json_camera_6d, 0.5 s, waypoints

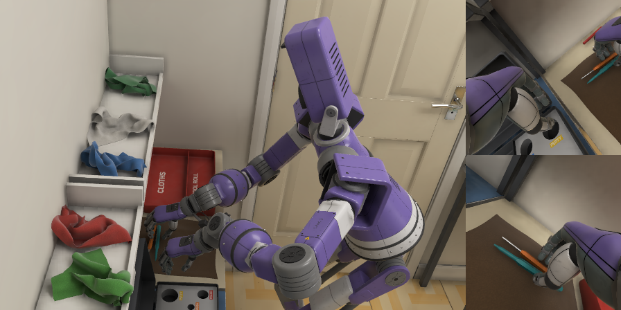R -241 258 1766, -34 74 58, -94 -24 -25, 25, tips 15 26 124, 21 66 126, 4 66 126, -13 67 121. L -157 314 1549, -17 79 59, 98 21 1, 23, tips 15 -28 124, 21 -66 126, 4 -66 125, -12 -66 122. Base. Camera 1305, 9 -80 -59
{"right": {"position": [-0.241, 0.258, 1.766], "rotation": [0.046, 0.632, -0.774, -0.938, -0.238, -0.250], "gripper": 0.025, "thumb": [0.015, 0.026, 0.124], "index": [0.021, 0.066, 0.126], "middle": [0.004, 0.066, 0.126], "ring": [-0.013, 0.067, 0.121]}, "left": {"position": [-0.157, 0.314, 1.549], "rotation": [0.118, -0.582, 0.805, 0.978, 0.210, 0.009], "gripper": 0.023, "thumb": [0.015, -0.028, 0.124], "index": [0.021, -0.066, 0.126], "middle": [0.004, -0.066, 0.125], "ring": [-0.012, -0.066, 0.122]}, "base": [0.000, 0.000, 0.000]}

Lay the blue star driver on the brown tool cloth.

{"right": {"position": [-0.283, 0.214, 1.770], "rotation": [0.041, 0.612, -0.790, -0.960, -0.195, -0.200], "gripper": 0.027, "thumb": [0.015, 0.025, 0.125], "index": [0.021, 0.068, 0.126], "middle": [0.004, 0.067, 0.126], "ring": [-0.013, 0.068, 0.121]}, "left": {"position": [-0.157, 0.314, 1.549], "rotation": [0.118, -0.582, 0.805, 0.978, 0.210, 0.009], "gripper": 0.024, "thumb": [0.015, -0.028, 0.124], "index": [0.021, -0.066, 0.126], "middle": [0.004, -0.066, 0.125], "ring": [-0.012, -0.066, 0.122]}, "base": [0.000, 0.000, 0.000]}
